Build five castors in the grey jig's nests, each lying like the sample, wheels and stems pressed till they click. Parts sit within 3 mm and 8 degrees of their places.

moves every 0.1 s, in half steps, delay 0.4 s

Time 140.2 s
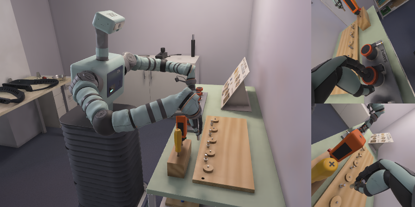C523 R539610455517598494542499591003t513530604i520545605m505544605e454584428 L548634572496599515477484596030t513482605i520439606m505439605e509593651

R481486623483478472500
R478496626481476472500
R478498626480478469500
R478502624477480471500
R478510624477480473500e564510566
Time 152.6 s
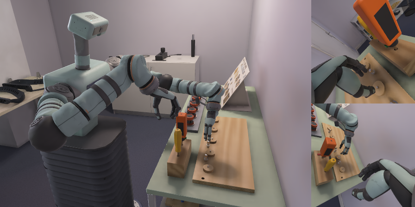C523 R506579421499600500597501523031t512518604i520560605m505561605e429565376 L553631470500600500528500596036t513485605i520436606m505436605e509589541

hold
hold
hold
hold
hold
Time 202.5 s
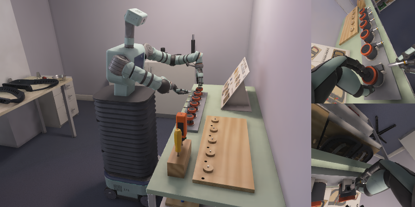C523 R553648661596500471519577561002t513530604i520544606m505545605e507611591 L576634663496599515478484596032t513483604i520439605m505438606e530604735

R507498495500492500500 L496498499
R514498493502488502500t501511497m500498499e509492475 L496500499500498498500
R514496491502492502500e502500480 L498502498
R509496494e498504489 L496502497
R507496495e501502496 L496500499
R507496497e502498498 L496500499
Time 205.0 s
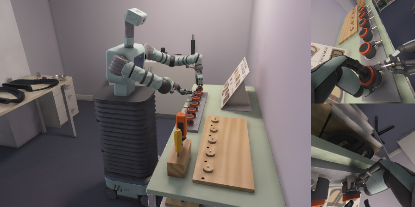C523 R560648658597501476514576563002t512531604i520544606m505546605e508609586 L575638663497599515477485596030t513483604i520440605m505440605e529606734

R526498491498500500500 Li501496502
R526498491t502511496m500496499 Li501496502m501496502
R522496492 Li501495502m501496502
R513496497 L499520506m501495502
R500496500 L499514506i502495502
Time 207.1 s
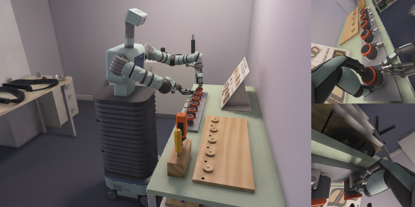C523 R562648657597501476514577563006t512528604i520546606m505548606e509609585 L575634663497599514477486596033t513482604i520436605m506437606e530604735

R474422505i500502500e518468502 L516436562
R472412506e527446510 L516438561
R465418511i501496501e529436518 L513446554
R463442511e520446523 L510460539
R467466510i500499500e510464520 L505474524
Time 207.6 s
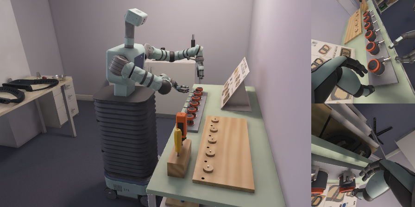C523 R553640660597502477514577563033t513518604i519565605m505561606e508610586 L579622675497599514477486596031t513482604i520439605m506439606e529597741

R481484504e505480513 L500484510
Rt500501500 L498494500
hold
hold
hold
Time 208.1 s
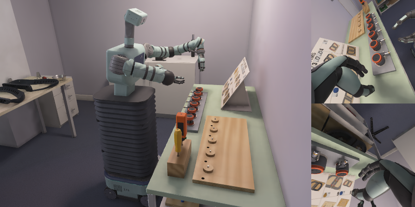C523 R545625662597501477514577563032t513517604i520561606m505561606e514597589 L582612687497599514477486596031t513482604i520439605m506439606e527587746

hold
R496496499
hold
hold
hold
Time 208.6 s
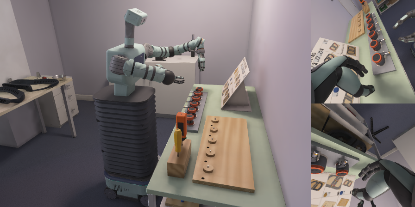C523 R545625662597501477514577563031t513518604i520561606m505561606e514596590 L583612687497599514477486596031t513482604i520439605m506439606e527587746

hold
hold
hold
hold
hold
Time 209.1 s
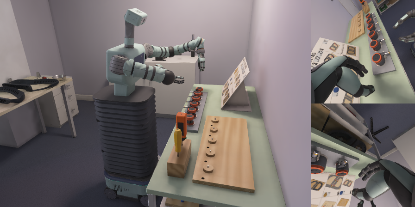C523 R545625662597501477514577563031t513518604i520561606m505561606e514596590 L582612687497599514477486596031t513482604i520439605m506439606e527587746

done
